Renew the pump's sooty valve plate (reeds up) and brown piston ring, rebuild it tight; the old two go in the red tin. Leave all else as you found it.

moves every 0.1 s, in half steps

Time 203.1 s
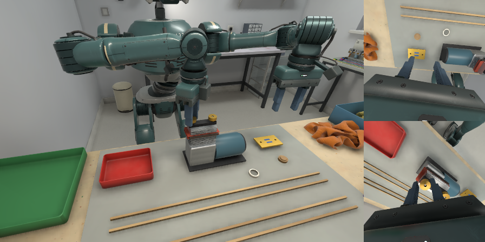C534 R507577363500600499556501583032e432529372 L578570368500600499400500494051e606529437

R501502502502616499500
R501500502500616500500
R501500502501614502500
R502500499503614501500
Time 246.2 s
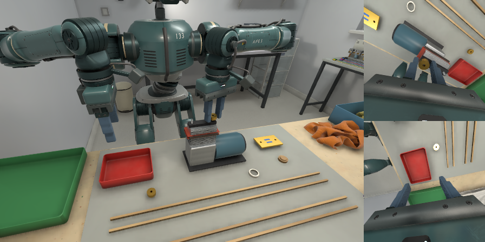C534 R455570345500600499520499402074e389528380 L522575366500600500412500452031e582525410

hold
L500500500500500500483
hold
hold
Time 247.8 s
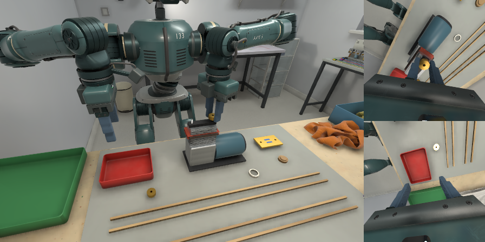C534 R455570345500600499520499402074e389528381 L522575367500600501564501423025e582519411

L498498494496394499500
L498498494496394499500e495484504
L500498494497392499500
L500498494497392499500e492480503
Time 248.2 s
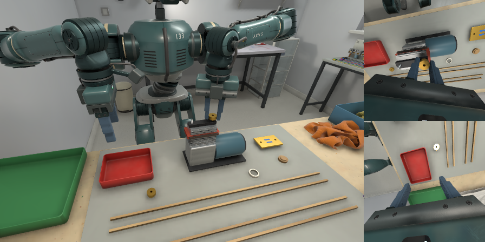C534 R455570345500600499520499402074e389528381 L522575367500600501598501480025e581516412

L500498494497392499500
L500498494497394497500
L502498493497394497500e491476505
L502498493497392499500
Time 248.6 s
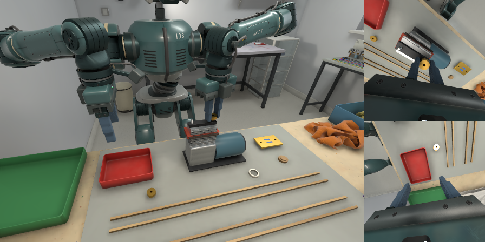C534 R455570345500600499520499402074e389528381 L521575367499600501579500562025e580512413

L502498493497392499500
L502498493497392497500e489478504
L504498494497392497500
L504498494497392499500e489474506
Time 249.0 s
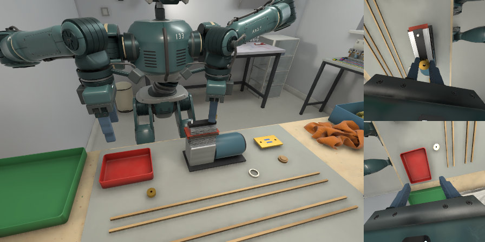C534 R455570345500600499520499402074e389528381 L521575366500600500512500599025e578508414

L504498494497394499500
L502498495497400499500
L503494497497436499500
L503490497499476498500
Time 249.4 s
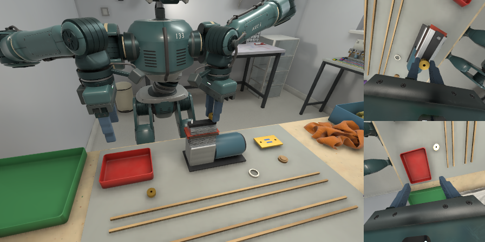C534 R455570345500600499520499402074e389528380 L521575366500600500456500590025e577504415

hold
L503496497500500500500
hold
hold
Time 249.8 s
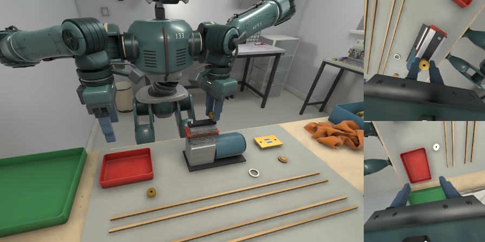C534 R455570345500600499520499402074e389528381 L521574366500600501456499590025e577504415

L502482499e496486508
L504468499
L513464495497504499500
R503500501 L525472493500508500500
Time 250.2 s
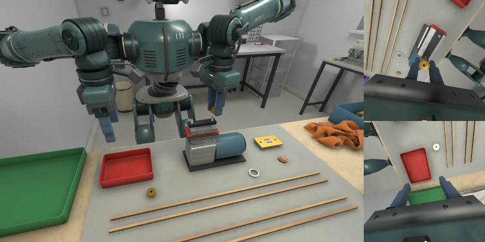C534 R455570345500600499520499402074e389528380 L523569365500600500457500590025e577502417

R515500505 L552492485500512500500
R531498510 L575514479500516500500
R560498518 L590536478502518499500
R584498527 L592548477502518499500e538534512
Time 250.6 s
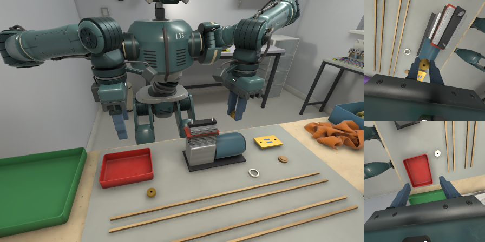C534 R462570347500600499520499402074e393527378 L536571362500600500466500594025e584506419

R599498532 L589554476499518498500e534534511
R603498532 L587558477499518498500e531538510
R604498534502500499500 L585564477500518500500e528542507
R604498534 L582568479500520500500e523540504
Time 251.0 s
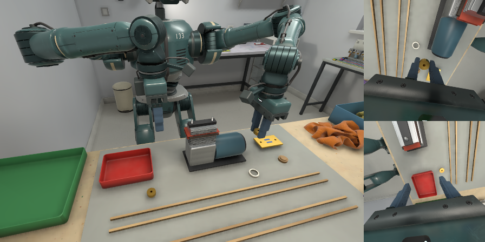C534 R486570355500600500520500402074e410525374 L557585356500600500481500598025e590514421

R603498532 L576570481500520500500
R602498533 L572574480499518498500
R599498532 L566582482499518498500
R592498530 L557586486500518500500
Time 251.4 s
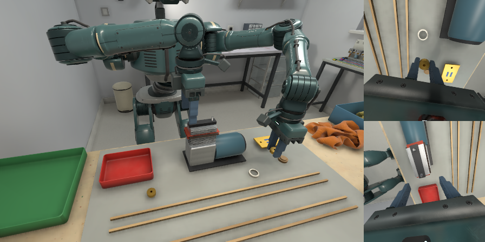C534 R507569362500600500520500402074e430524373 L571602352500600500495500600025e594524420

R570498523 L537584491500516500500
R546500515 L519574493499510498500e496536489
R521500505 L505556496499506498500e495524491
L500538500e496514495
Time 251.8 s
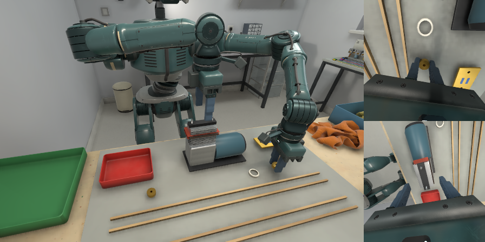C534 R516569365500600500520500402074e440523374 L575616350501600500501500600025e593532418

R500500500500500500500 L498524501e497508497
L498514501e497504497
Re496494501 L499508498
hold
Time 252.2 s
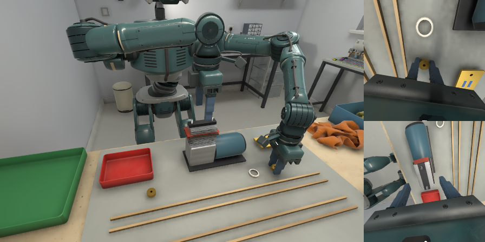C534 R515569365500600499520499402074e441523374 L575618351501600500501500600025e592533417

R499502498
hold
hold
hold
L500508500498500501512
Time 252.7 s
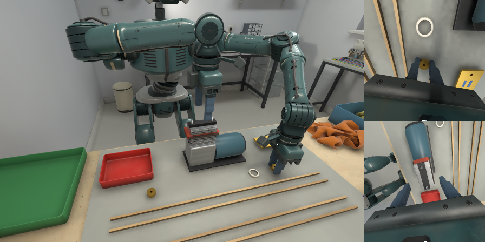C534 R515569365500600499520499402074e440522374 L575618351501600500501500600025e592533417

hold
hold
hold
R500506500 L499496498
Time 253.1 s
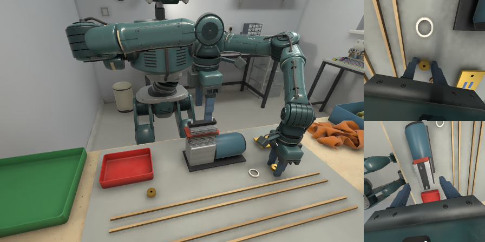C534 R515569365500600499520500402074e440522374 L575619351500600499502501600037e593534418

R500520500 L500484500
R499538498 L500460500500502500500
R499554498 L499438504500508500500
R500556500 L502424512500518500540
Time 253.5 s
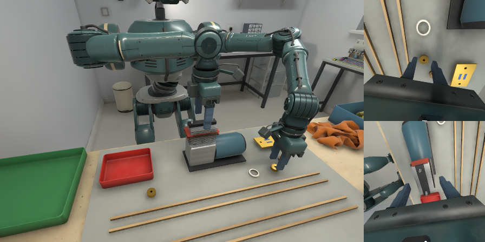C534 R515578364500600500520500402074e440526373 L575609351500600499506501600037e594530419

R500546500 L504420524503530501540
R502530499 L505418532503536501540e520460537
R500522500 L505420537500536500540
R500512500500500500460 L506422538500536500540
